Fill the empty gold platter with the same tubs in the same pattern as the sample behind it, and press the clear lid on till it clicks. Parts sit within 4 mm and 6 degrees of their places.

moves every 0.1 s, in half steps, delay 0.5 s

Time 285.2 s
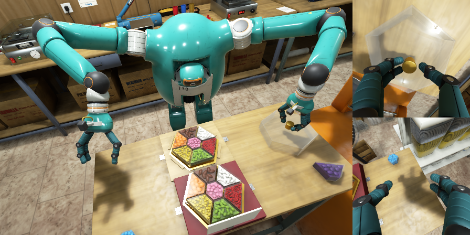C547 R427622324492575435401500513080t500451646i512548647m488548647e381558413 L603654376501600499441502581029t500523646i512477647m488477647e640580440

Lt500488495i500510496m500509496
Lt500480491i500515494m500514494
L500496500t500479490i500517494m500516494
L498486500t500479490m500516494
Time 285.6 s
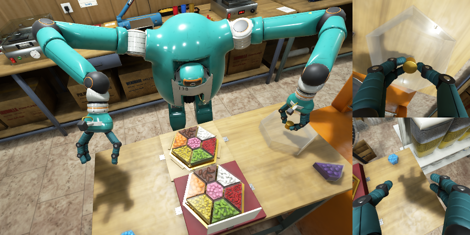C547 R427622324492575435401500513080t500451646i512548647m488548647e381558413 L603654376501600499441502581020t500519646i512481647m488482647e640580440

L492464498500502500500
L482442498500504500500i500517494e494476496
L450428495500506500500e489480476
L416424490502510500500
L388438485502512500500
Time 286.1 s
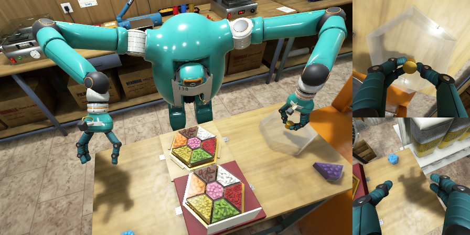C547 R427622324492575435401500513080t500451646i512548647m488548647e381558413 L603653376501600499441502581016t500516645i512483646m488483646e640580440

L374452483500512500500
L368468484500512502500e445500398
L364480484502512502500e433500396
L362490484502512500500e419504394
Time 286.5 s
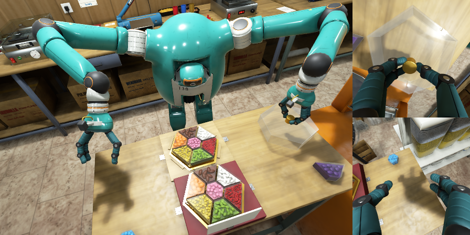C547 R427622324492575435401500513080t500451646i512548647m488548647e381559413 L596640375501600499444502583016t500516645i512483647m488483646e638577435

L362498482500512500500e409506399
L362500482500512502500e398504407
L362498482500512502500e392502419
L362498484500512502500e384500431
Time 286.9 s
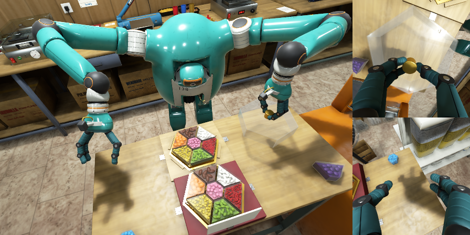C547 R427622324492575435401500513080t500451646i512548647m488548647e381558413 L568631372500600499452501588016t500516645i512483647m488483646e626577413

L364498484500512502500
L380506485500512502500
L398512487500512502500
L436524492498508502500
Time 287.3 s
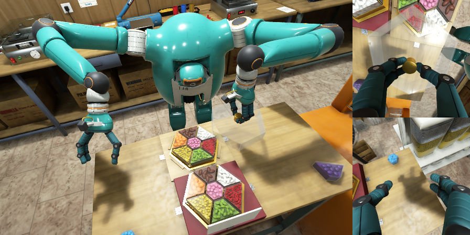C547 R427622324492575435401500513080t500451646i512548647m488548647e381558413 L534630367501600500461500592016t500516645i512483647m488483646e604578393

L470534497498504502500
L492526498
L496510498
L498502500
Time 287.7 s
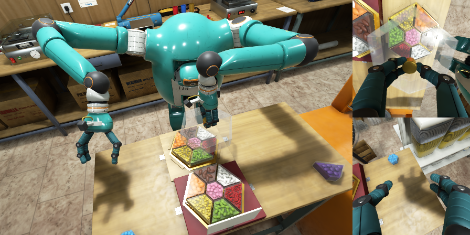C547 R427622324492575435401500513080t500451646i512548647m488548647e381558413 L508631364500600501470499595016t500516645i512483647m488483646e580579383

Lt500481491i500517493
hold
hold
L500512496494502498500
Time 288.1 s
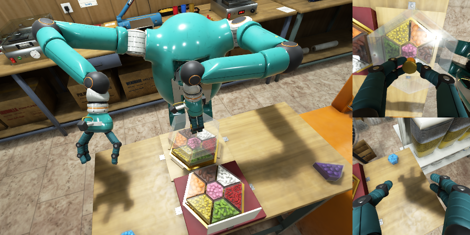C547 R427622324492575435401500513080t500451646i512548647m488548647e381558413 L504636364500600500472500596016t500516645i512483647m488483646e577581382

L500526494488504498500
L500534496490504500500
L500536498
L500536500
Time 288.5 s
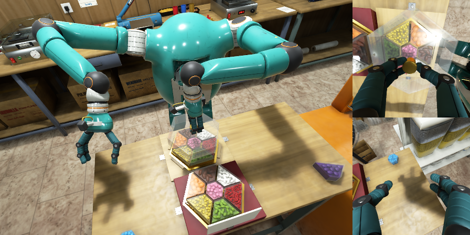C547 R427622324492575435401500513080t500451646i512548647m488548647e381558413 L504636364500600499472501596016t500516645i512483646m488483646e577582382

L500534500
L500528500
L500524500
L500518500
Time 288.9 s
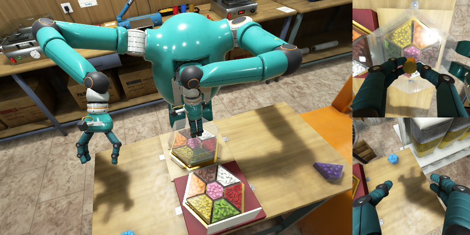C547 R427622324492575435401500513080t500451646i512548647m488548647e381558413 L504643363500600494474506596016t500516645i512483646m488483646e577584381

L500512500
L500506500
hold
hold
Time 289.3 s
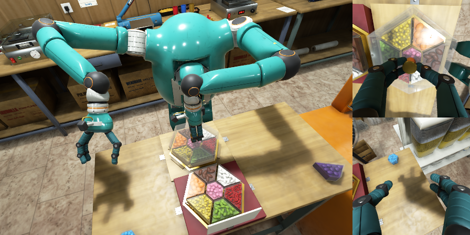C547 R427622324492575435401500513080t500451646i512548647m488548647e381558413 L504649363500600494474506596016t500516645i512483646m488483646e577588381

L500506500
L500512500
L500518500
L500522500
L500524500
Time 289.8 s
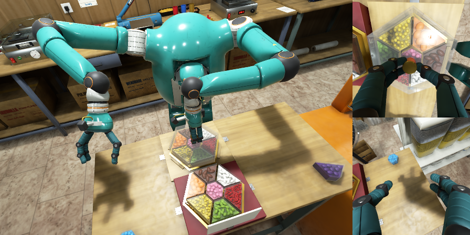C547 R427622324492575435401500513080t500451646i512548647m488548647e381558413 L504651363500600494474506596016t500516645i512483646m488483646e577589381

L500524498
hold
hold
L500512500
L500502500
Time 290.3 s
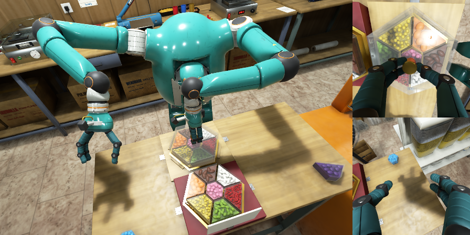C547 R427622325492575435401500513080t500451646i512548647m488548647e381558413 L504651363500600493474507596015t500516644i512483646m488484646e577589381

L500494498
L500488500
L500486500
hold
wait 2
